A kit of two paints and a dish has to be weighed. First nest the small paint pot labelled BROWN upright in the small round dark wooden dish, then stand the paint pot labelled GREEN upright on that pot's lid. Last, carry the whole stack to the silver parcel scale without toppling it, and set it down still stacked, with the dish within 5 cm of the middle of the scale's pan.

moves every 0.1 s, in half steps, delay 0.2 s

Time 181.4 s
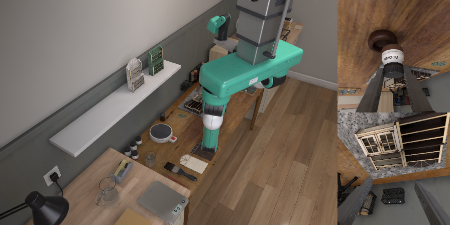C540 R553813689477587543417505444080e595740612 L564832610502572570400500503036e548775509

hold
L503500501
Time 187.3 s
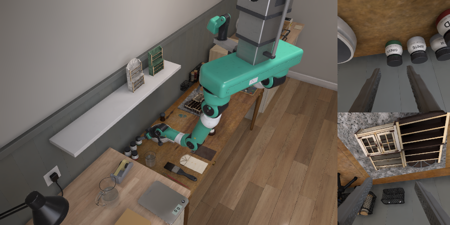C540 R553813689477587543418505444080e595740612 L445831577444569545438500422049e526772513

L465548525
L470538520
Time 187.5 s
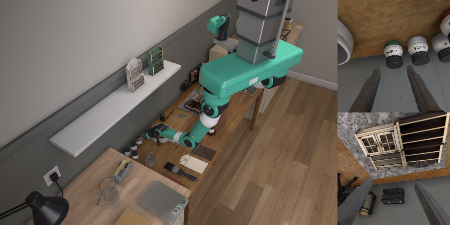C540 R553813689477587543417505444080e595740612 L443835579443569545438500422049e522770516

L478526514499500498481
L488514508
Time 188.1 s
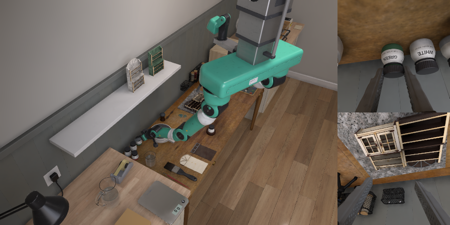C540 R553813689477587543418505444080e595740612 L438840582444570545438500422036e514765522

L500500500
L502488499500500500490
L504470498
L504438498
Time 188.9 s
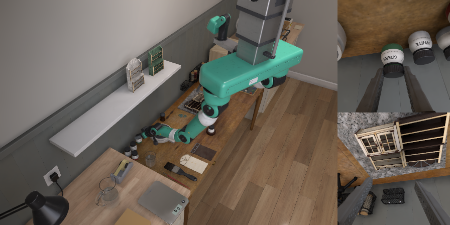C540 R553813689477587543418505444080e595740612 L439831582444570545438500422036e521769518

L625464537500526500500
L653484542502532499500
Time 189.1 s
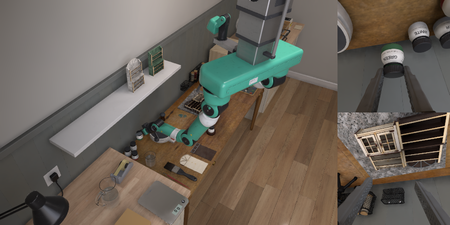C540 R553813689477587543418505444080e595740612 L443824582445570546436500423036e525771515

L668492544502536499500
L674498543502540499500
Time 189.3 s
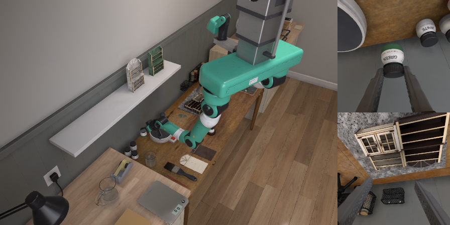C540 R553813689477587543417505444080e595740612 L453821586448570549431499428036e531773513

L678498542502542499500
L678500542502544499500
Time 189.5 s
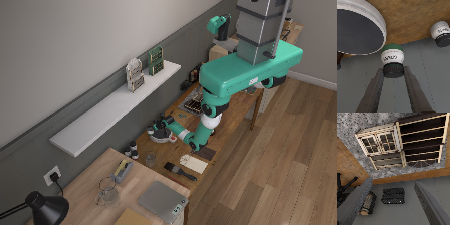C540 R553813689477587543417505444080e595740612 L466821589453570554424500435036e536774509

L679500539502546499500
L679502539500546500500
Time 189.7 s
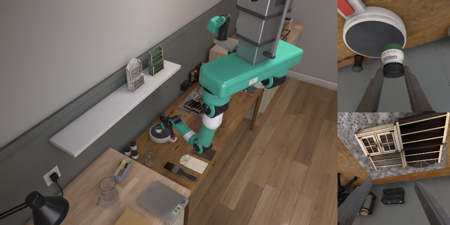C540 R553813689477587543417505444080e595740612 L480820593459570559418500443036e540775505

L680500536500548500500
L680502538499550498500
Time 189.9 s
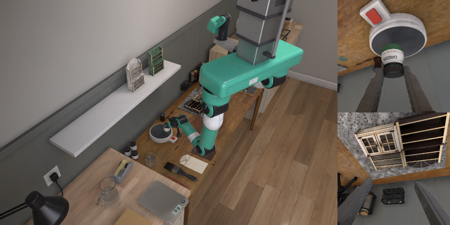C540 R553813689477587543417505444080e595740612 L494820596466570564411500454036e543775502

L680500538501550497500
L679502539501550497500
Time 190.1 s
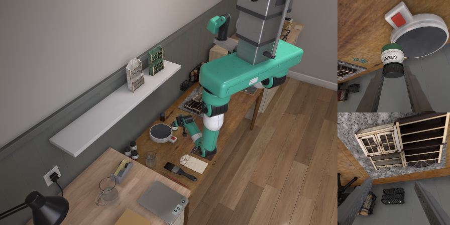C540 R553813689477587543417505444080e595740612 L507820599474570567406499465036e544775500

L679502539501550497500
L680504536501550497500
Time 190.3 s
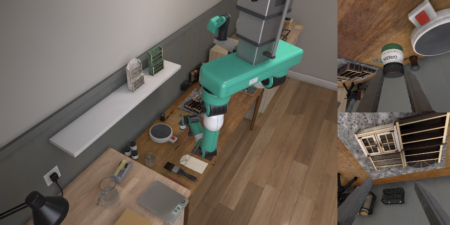C540 R553813689477587543417505444080e595740612 L521820602483570570403499477036e544775500

L676504533501548497500
L662504527500544500500
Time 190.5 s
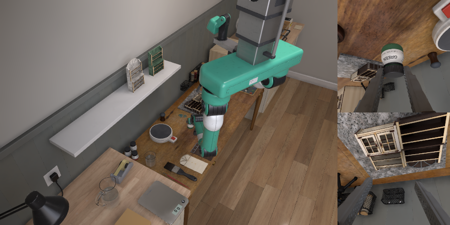C540 R553813689477587543417505444080e595740612 L535821606493570571400500490036e544775502

L643504518500538500500
L609502512500528500500
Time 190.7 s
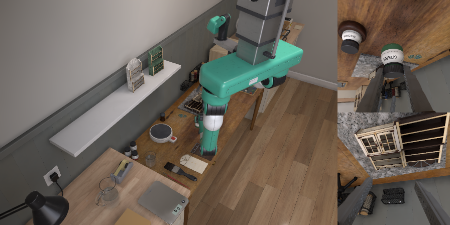C540 R553813689477587543417505444080e595740612 L549821609502570572400500503036e545775504

L576502507501520497500
L544500504
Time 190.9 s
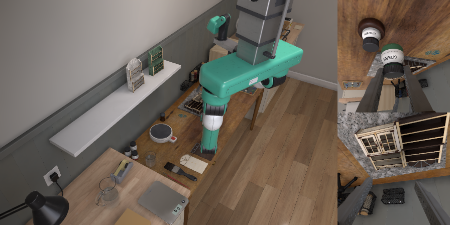C540 R553813689477587543417505444080e595740612 L560821610509570571401499513036e546775506

hold
L509500500500502500500
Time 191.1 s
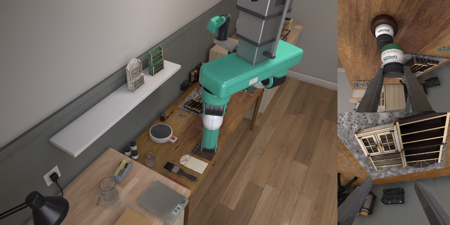C540 R553813689477587543417505444080e595740612 L565821611513570571402500518036e546775508

hold
hold
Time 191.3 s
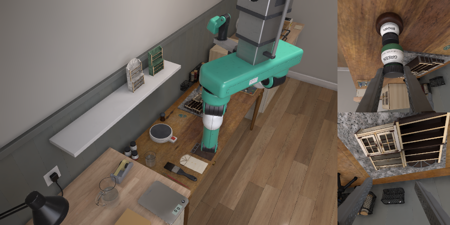C540 R553813689477587543417505444080e595740612 L567821611514569571402500519036e546775508

hold
L500504500
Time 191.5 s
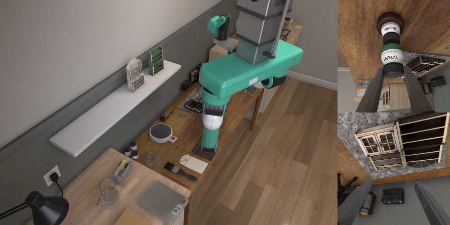C540 R553813689477587543418505444080e595740612 L567821611514569571402500519036e546775508

L500506500
L499512503
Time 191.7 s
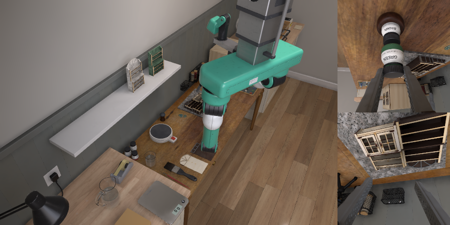C540 R553813689477587543418505444080e595740612 L567821611514569571402500519036e546775508

L499516503
L499516503
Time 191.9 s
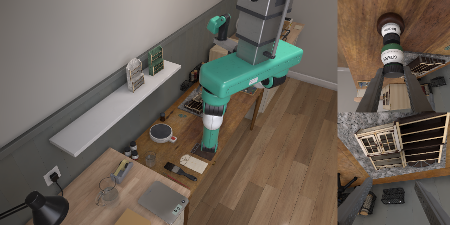C540 R553813689477587543418505444080e595740612 L567822611514569571402500519036e547775508

L501514502500500500526
hold
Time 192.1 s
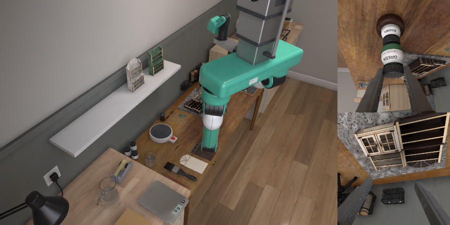C540 R553813689477587543418505444080e595740612 L567824611514569571402500519036e547775508

hold
hold
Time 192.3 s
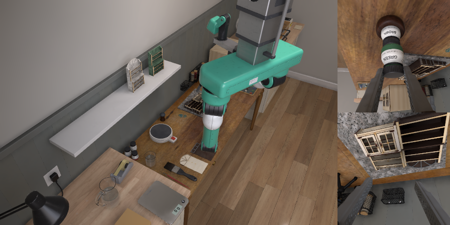C540 R553813689477587543418505444080e595740612 L567825611514569571402500519043e547775508

hold
hold
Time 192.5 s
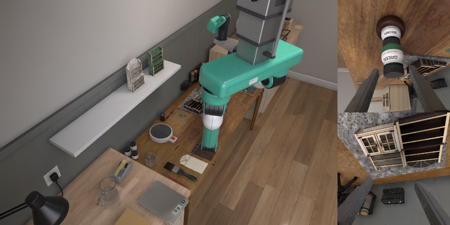C540 R553813689477587543418505444080e595740612 L567825611514569571402500519062e547775508

L500502500500500500518
L500510500
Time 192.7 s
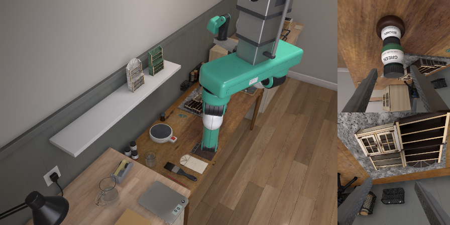C540 R553813689477587543418505444080e595740612 L567825611514569571402500519062e547775508

L500520500502500499500
L500540500
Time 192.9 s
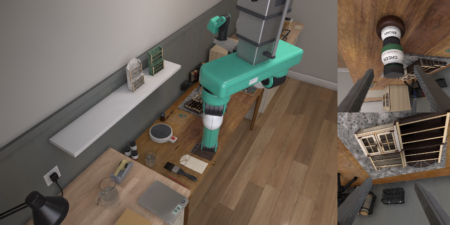C540 R553813689477587543418505444080e595740612 L567825611514569571402500519080e547775509

L499560498504500500500
L499580498506500499500
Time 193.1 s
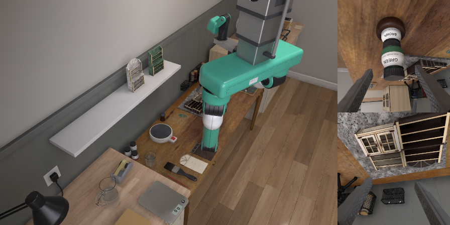C540 R553813689477587543418505444080e595740612 L567827611514569571402500519080e547775509

L501590497508500498500
L501588497508500498500
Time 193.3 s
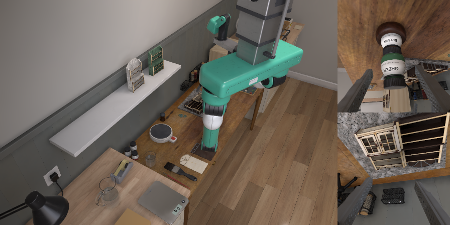C540 R553813689477587543417505444080e595740612 L567833612514568572402500519080e547775509

L499578498
L499562498504500498500
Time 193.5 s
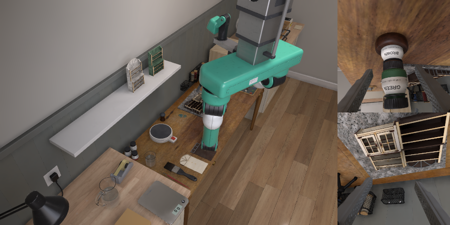C540 R553813689477587543417505444080e595740612 L567841611514566573402500519080e547774511

L499544498504500498500
L499526498
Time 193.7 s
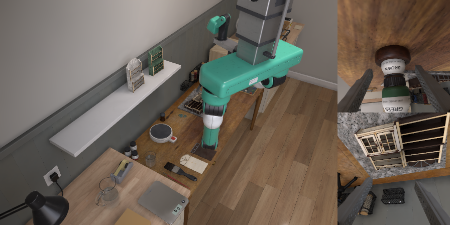C540 R553813689477587543417505444080e595740612 L567846611515565574402500519080e548774514

L500512500
hold
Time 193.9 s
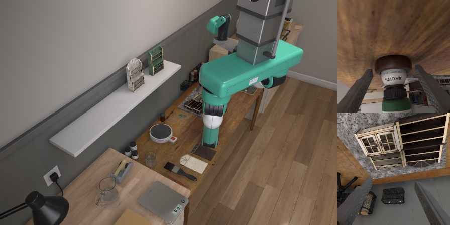C540 R553813689477587543417505444080e595740612 L567849611515564575402500519080e548773516

hold
hold
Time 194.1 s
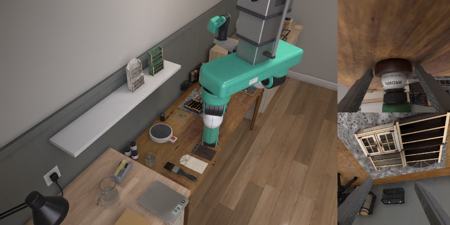C540 R553813689477587543417505444080e595740612 L567849611515564575402500519080e548773516

L500500500500500500481
L500498500
L500490500
L499478498
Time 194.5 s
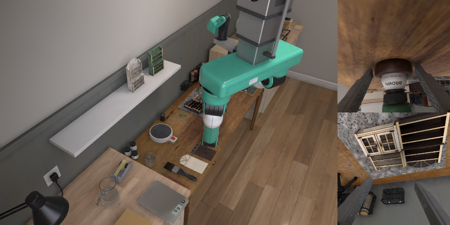C540 R553813689477587543418505444080e595740612 L567849611515564575402500519080e548773516

L495454498
L489432494500498500500
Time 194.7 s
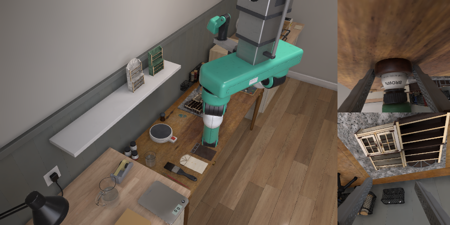C540 R553813689477587543418505444080e595740612 L567849611515564575402500519067e548774515

L468416484500494500492
L445412470500488500500
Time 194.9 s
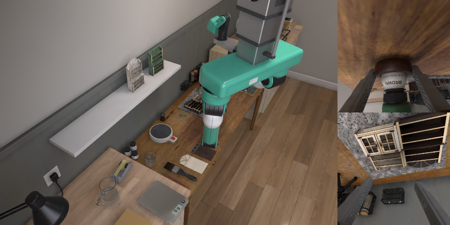C540 R553813689477587543418505444080e595740612 L567845611515564575402500519067e547774512

L416420451500480500500
L393432435503474501500
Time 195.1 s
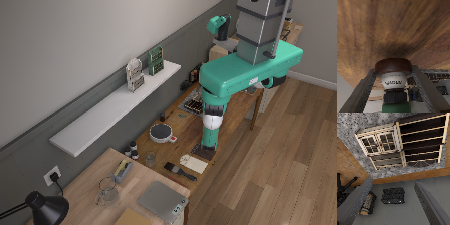C540 R553813689477587543418505444080e595740612 L565839610514565575402500518067e546775506

L379444419503468501500
L373450411503464501500
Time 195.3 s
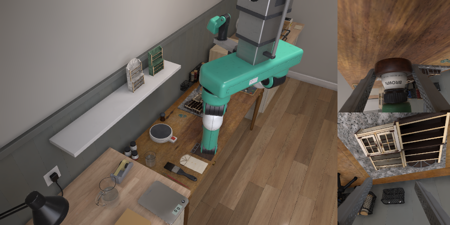C540 R553813689477587543418505444080e595740612 L558832606510565575401500513067e545775499

L373454406501460502500
L372456405501458502500
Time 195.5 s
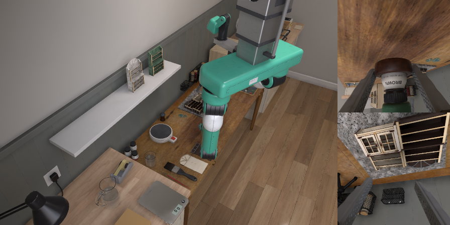C540 R553813689477587543418505444080e595740612 L549828599504564576400500505067e545775490

L372458405501454502500
L372460403500452500500
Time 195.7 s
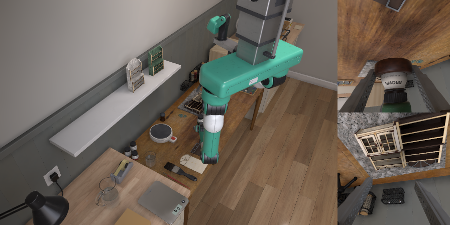C540 R553813689477587543418505444080e595740612 L539824591496564576400500494067e546774483

L372462403500448500500
L371464401501446502500
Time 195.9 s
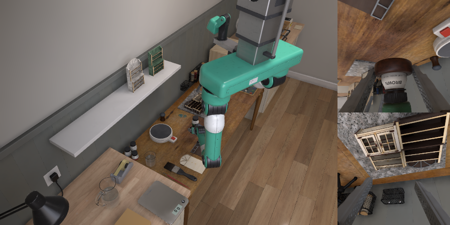C540 R553813689477587543418505444080e595740612 L529821584487564575402500483067e549772477

L372466398499442503500
L373468396499440503500
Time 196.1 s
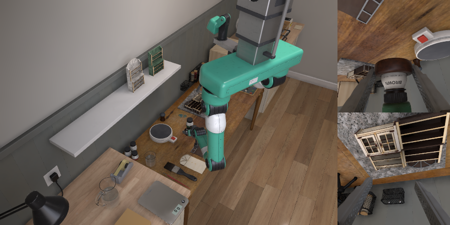C540 R553813689477587543418505444080e595740612 L520818576477565573405501469067e554770473

L374472393499438503500
L375474390501436502500
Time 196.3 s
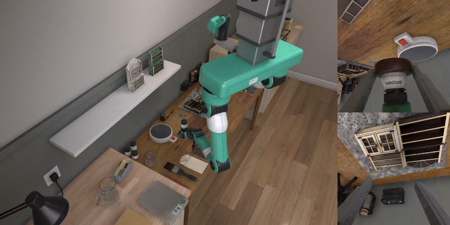C540 R553813689477587543418505444080e595740612 L510815568466565569410501456067e560769471

L380478383501436502500
L387480378501434502500
